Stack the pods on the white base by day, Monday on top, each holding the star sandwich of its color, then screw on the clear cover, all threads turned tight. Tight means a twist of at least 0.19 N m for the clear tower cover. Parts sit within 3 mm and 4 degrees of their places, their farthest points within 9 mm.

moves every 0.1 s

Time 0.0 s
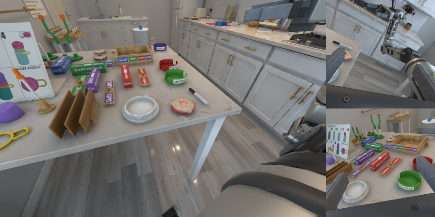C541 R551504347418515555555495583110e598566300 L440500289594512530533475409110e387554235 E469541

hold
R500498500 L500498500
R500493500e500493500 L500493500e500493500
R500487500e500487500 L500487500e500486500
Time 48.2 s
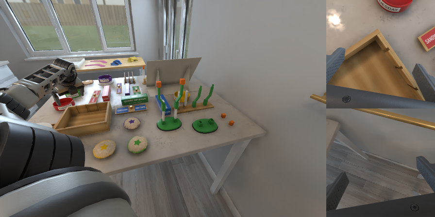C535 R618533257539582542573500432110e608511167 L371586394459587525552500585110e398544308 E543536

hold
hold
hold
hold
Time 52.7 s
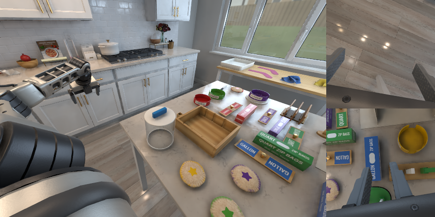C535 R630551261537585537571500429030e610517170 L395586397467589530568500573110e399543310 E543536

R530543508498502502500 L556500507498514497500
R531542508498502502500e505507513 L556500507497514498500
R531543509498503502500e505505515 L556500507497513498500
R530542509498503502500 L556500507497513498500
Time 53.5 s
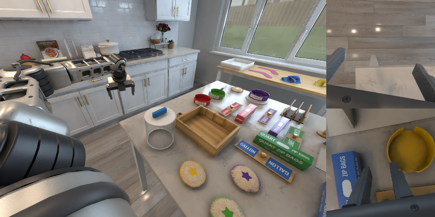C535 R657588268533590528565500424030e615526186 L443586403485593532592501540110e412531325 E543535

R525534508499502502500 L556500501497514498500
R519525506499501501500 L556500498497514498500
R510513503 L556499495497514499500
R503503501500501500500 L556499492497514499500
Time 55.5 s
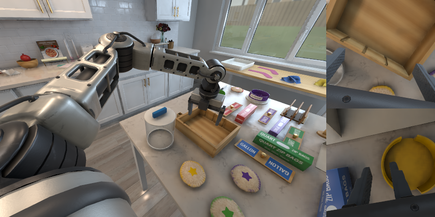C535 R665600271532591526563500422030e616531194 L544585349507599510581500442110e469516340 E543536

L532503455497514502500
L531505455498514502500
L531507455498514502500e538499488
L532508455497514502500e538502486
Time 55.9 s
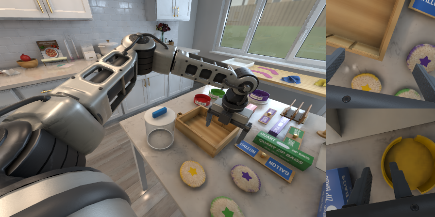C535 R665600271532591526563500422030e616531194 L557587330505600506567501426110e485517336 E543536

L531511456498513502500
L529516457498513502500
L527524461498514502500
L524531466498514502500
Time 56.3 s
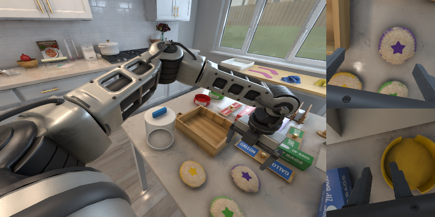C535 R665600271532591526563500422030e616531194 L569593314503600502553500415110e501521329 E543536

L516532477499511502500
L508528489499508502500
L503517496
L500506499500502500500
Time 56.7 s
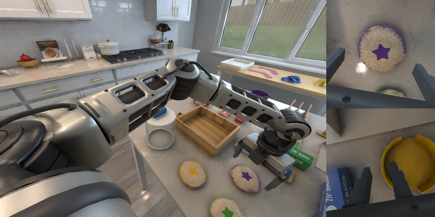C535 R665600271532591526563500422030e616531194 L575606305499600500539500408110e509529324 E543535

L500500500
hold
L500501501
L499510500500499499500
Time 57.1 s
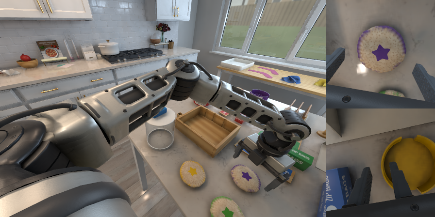C535 R665600271532591526563500422030e616531194 L575606305500600500539500408110e509529324 E543536

L499519500
L499522500
L500520500
L500519500
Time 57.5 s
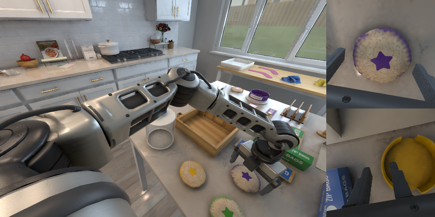C535 R665600271532591526563500422030e616531194 L574615305500600500539500408110e509534324 E543536

L500516500
L500510500
hold
hold
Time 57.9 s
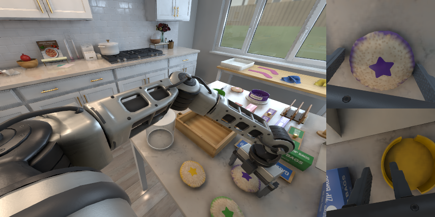C535 R665600271532591526563500422030e616531194 L575619305500600500539500408110e510537323 E543536

L500500500500500500475
hold
hold
hold
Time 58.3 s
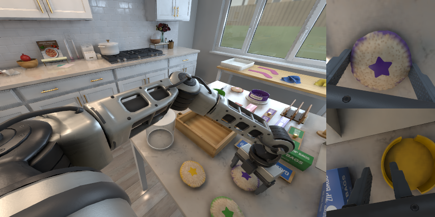C535 R665600271532591526563500422030e616531194 L575619305500600500539500408090e510537323 E543536

hold
hold
hold
hold
R500512499
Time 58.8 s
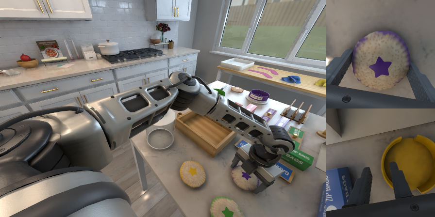C535 R665600271532591526563500422030e616531194 L575619305500600500539500408087e510537323 E543536

R499524499500499500500
R499527499
R500523500
R500520500
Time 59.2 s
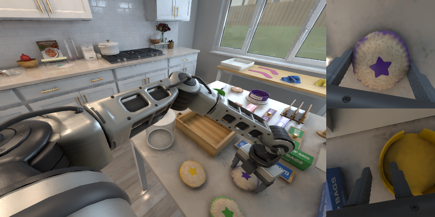C535 R665608270531591526564500423030e616535196 L574619305500600500539500408086e510536323 E543536

R500518500
R500511500
hold
hold
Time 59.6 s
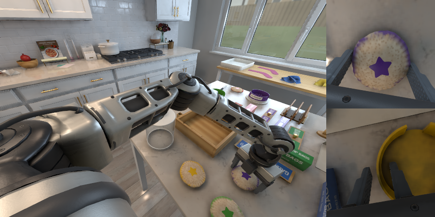C535 R665615270532591526564500423030e616538197 L575619305500600500539500408086e510537323 E543536

R500500500500500500470
R500500500
hold
hold
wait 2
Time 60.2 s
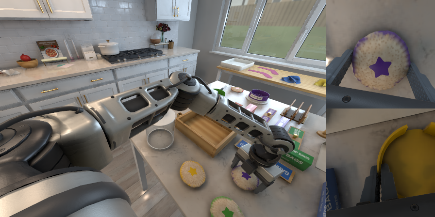C535 R665615270532591526564500423005e616538197 L575619305500600500539500408086e510537323 E543536

R499486500e501491498 L498486500
R496471501e501483493 L495471501
R490459504 L486459505
R482455505 L476456507
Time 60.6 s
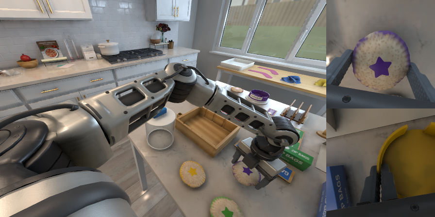C535 R663605271532591526564500423005e616533195 L572609306501600500539500408086e506530326 E543535

R477453508 L469456509500501500500
R474455508 L466459509
R473456509 L464461510e464472514
R472457509e497479499 L464461510
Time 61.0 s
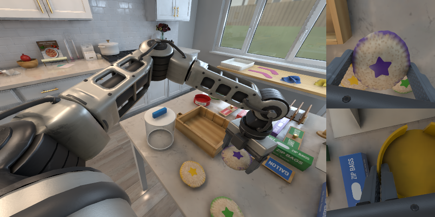C535 R652585274532591526564500423005e615524191 L558591310501600500538500408086e492518334 E543535

R471457509e496477501 L463461510
R471457509 L463461510499501501500
R471457509 L463461511
R471457510 L464461511
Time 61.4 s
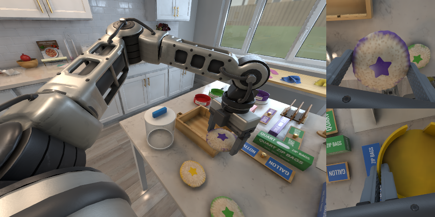C535 R639566278532591526564500423005e614515192 L542573314501600500538500407086e474509337 E543536

R472457510 L464462510
R472457509 L463462510500501501500
R472457509 L463461510
R472458509 L465462510
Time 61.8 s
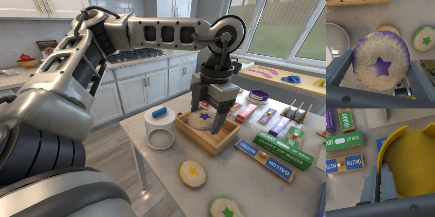C535 R627547282531591526564500423005e611507196 L526557318501600500537500407086e456505337 E543536

R477465508 L470469509
R483475506 L478477506500501500500
R491487503 L488487503e488497497
Le496496498
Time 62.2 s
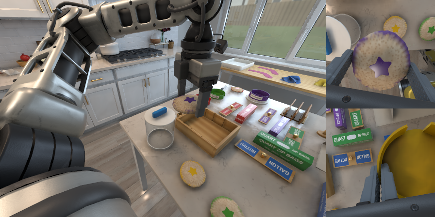C535 R619536285532591526564500423005e608501200 L517547321501600500536500407086e447504336 E543536

hold
hold
R500500500
L500500501
L500499501500500500497
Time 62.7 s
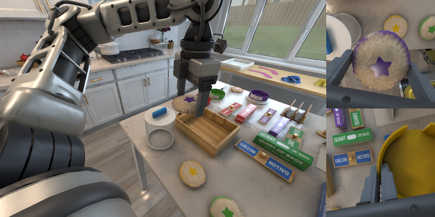C535 R619536285531591526564500423005e608501200 L517547321501600500536500407086e446504335 E543536

L500498500500500500508
hold
hold
hold
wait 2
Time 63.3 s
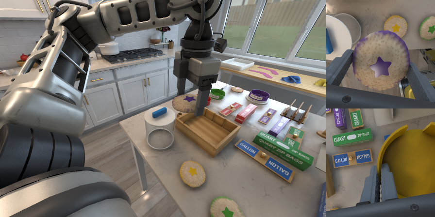C535 R619536285531591526564500423005e608501200 L517546321501600500536500407085e446504335 E543536

B499500498
L500500500500500500508 B498500491
B496500482
B493500473
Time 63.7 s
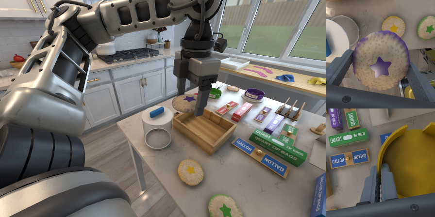C535 R619536284531591526564500423005e608501200 L517546321501600500536500407085e446504335 E543536

R501500498 L501499499 B491500464
B489501455
B488501447
L500500500 B486501440
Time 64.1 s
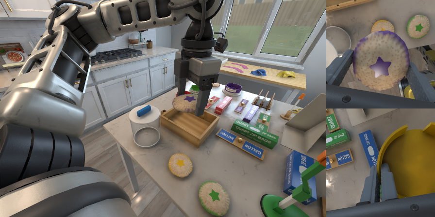C535 R620536284531591526564500423005e609501203 L517546321501600500536500407084e445504335 E543536

B484501434
R500499499 B483501428
B482501424
L501500500 B481501421
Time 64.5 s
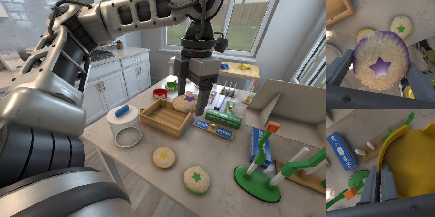C535 R620536284531591526564500423005e608501199 L517546321501600500536500407084e447504335 E543535

R500500499 B480501419
B480502418
R500500499500501500500 B481502418
B481502419
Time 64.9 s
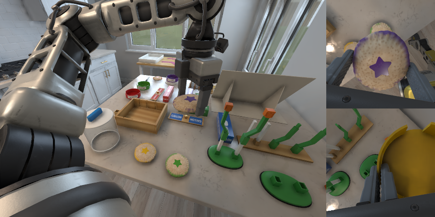C535 R620536284531591526563500422005e610501204 L517546321501600500536500407084e444504335 E543535

R500500501 B481501422
B482501425
B484501429
B485501435
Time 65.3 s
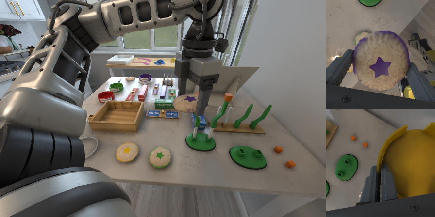C535 R620536284531591526563500422005e609501203 L517546321501600500536500407084e445504335 E543535

R499500501 L499500501 B486501442
B487501449
B490500456
R500500501 B492500465
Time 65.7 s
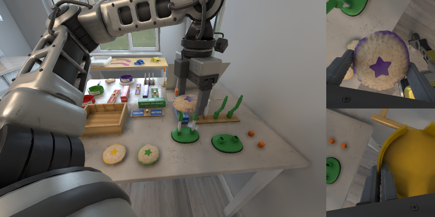C535 R620536284531591526563500422005e609501200 L517546321501600500536500407084e447504336 E543535

B494500474
R500500501 B496500484
R498499502500499500500 L498500500 B498500493
hold
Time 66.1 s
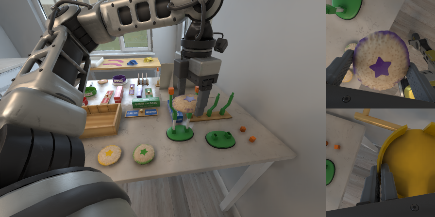C535 R619536285531591526564501423005e608501200 L517546321501600500536500407084e447504335 E543535

hold
hold
hold
hold
B498500498
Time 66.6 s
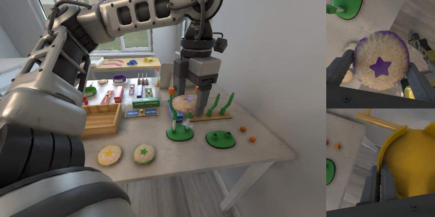C535 R619536285531591526564501423005e608501200 L517546321501600500536500407084e446504335 E543535

B495500496
B492500492
B488500488
B484500484
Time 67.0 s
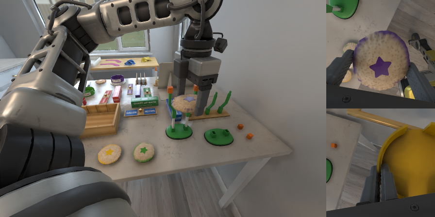C535 R619536285531591526564501423005e609501201 L517546321501600500536500407084e446504336 E543536

B481500481
B477501478
B474501474
B470501471
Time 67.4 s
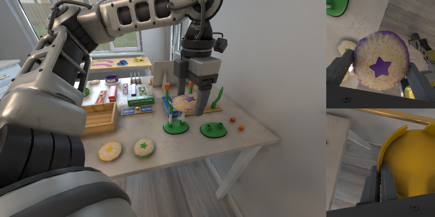C535 R619536285531591526564501423005e610501202 L517546321501600500536500407084e446504336 E543536

R500499499 B467501468
B464501464
B461501461
R500500499 B458502458
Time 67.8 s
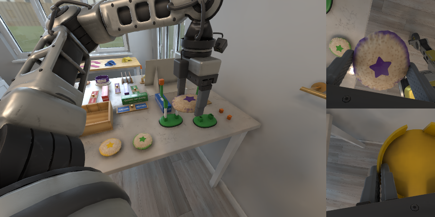C535 R619536284531591526564501423005e610501203 L517546321501600500536500407084e446504336 E543536

L500500499 B454502455
B451502452
B449502449
L500499500 B447503447
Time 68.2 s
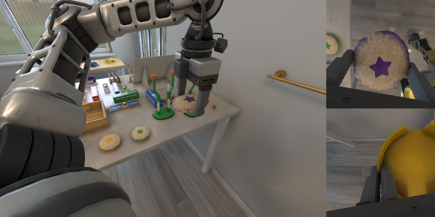C535 R620536284531591526564501423005e608501200 L517546321501600500536500407084e447504335 E543535

B444503445
B441503442
R499499499 B439503439
L500500499 B437504437
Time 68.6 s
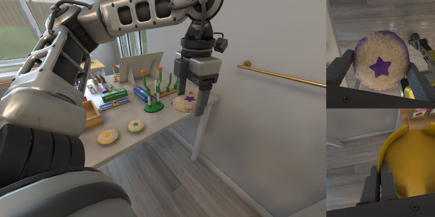C535 R620536284531591526564501423005e611501205 L517546321501600500536500407084e446504337 E543535

B434504436
B432504434
B431504432
B430505430
